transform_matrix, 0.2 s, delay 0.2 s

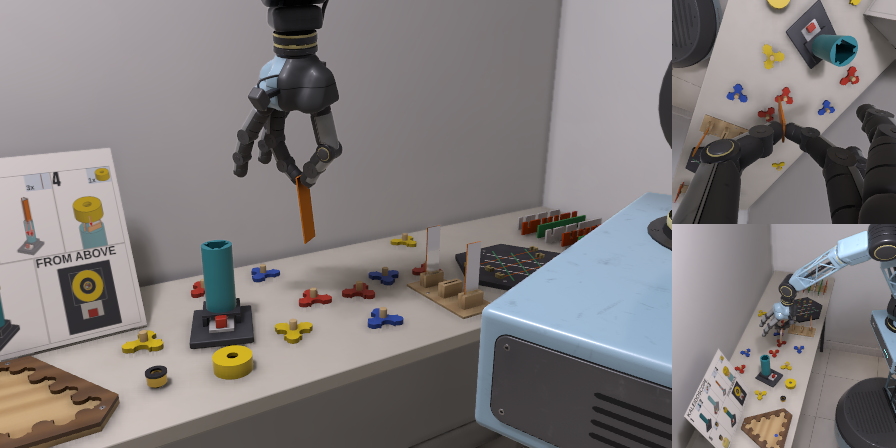R 633 -82 249, 14 -16 -98, 98 17 12, 0, tips 0 -12 175, 30 95 176, 0 9 178, -30 95 176. Camera 39 507 424, 64 -71 -30, -75 -66 -2
matrix: -0.146 0.979 0.145 0.633 0.973 0.169 -0.159 -0.082 -0.180 0.117 -0.977 0.249; gripper: 0.000; thumb: 0.000 -0.012 0.175; index: 0.030 0.095 0.176; middle: 0.000 0.009 0.178; ring: -0.030 0.095 0.176

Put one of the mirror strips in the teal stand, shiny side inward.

matrix: -0.285 0.944 0.166 0.685 0.928 0.315 -0.200 0.002 -0.241 0.097 -0.966 0.270; gripper: 0.001; thumb: 0.000 -0.005 0.172; middle: 0.000 -0.003 0.172
